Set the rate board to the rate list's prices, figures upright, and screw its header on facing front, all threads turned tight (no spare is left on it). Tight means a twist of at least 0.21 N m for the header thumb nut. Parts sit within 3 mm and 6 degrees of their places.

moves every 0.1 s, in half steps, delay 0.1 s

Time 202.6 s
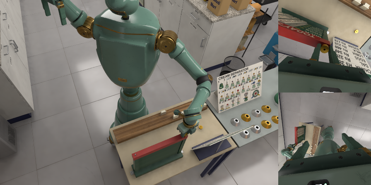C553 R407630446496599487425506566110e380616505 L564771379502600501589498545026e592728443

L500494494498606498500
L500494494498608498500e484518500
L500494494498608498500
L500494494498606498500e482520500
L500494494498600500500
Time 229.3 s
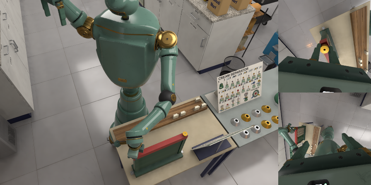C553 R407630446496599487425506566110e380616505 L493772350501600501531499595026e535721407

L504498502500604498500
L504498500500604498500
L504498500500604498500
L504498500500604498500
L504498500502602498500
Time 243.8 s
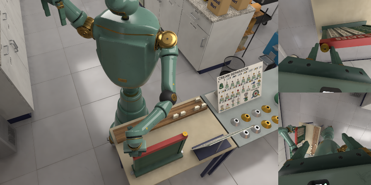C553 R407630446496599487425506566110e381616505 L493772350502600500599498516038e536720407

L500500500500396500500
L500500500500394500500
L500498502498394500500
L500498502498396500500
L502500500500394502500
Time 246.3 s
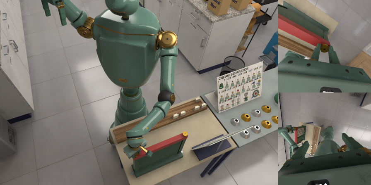C553 R407630446496599487425506566110e381616505 L494771350502600501418502443027e534722408

L500500502502606498500
L500500502500606498500
L500500502500606498500
L500500502502606498500
L502500502502604498500
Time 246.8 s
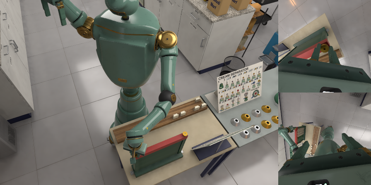C553 R407630446496599487425506566110e381616505 L493771350501600500409501541027e535721407

L502500502500606498500
L502500502500606498500
L502500502500606496500
L502500502500606498500
L502500500500606498500
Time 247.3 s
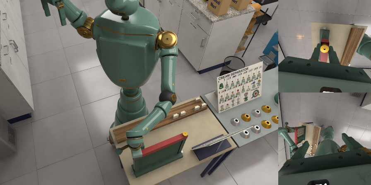C553 R407630446496599487425506566110e381616505 L493771350501600501475499597027e535720407

L502498500500604498500
L502498500500608498500
L502498500500606498500
L502498500500606498500
L502498500500606498500
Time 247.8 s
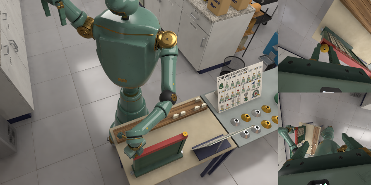C553 R407630446496599487425506566110e381616505 L493772350501600501576499565027e536720407

L502498500500606498500
L502498500500606498500
L502498500500606498500
L500498500500606498500
L500498500500606496500
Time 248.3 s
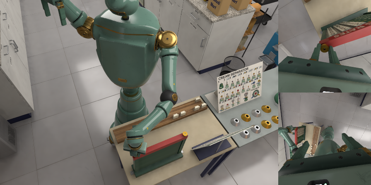C553 R407630446496599487425506566110e381616505 L494772350501600501595500470027e537720407

L500498500500606498500
L500498500500600498500
L500498500500560498500
hold
L500498500500504500500
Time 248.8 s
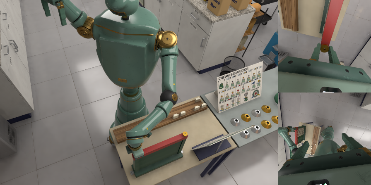C553 R407630446496599487425506566110e381616505 L494772350502600501539500408027e536719406

hold
hold
L500498500498454500511
L500498500498410500500
L500500500500396500500
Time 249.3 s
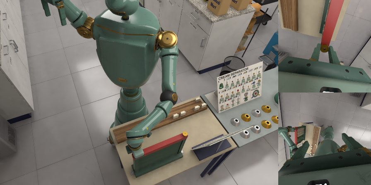C553 R407630446496599487425506566110e381616505 L494771350502600501550500413037e536719406

L500500502500394500500
L500498502498394500500
L500500500498394500500
L500500500500394500500
L500500500500394500500
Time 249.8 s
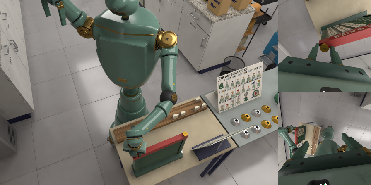C553 R407630446496599487425506566110e381616505 L494771350502600501600498495038e536720406

L500500500498392500500
L500500502498394500500
L502498502500396502500
L502498502500396502500
L500500500500394500500
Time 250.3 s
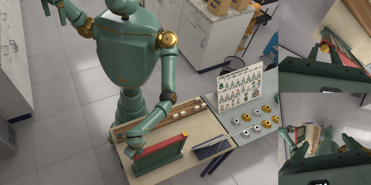C553 R407630446496599487425506566110e381616505 L494771350502600501557498582038e536720407

L500500500500394500500
L500498500498392500500
L500498502498394500500
L500500502500396502500
L500500500500396502500
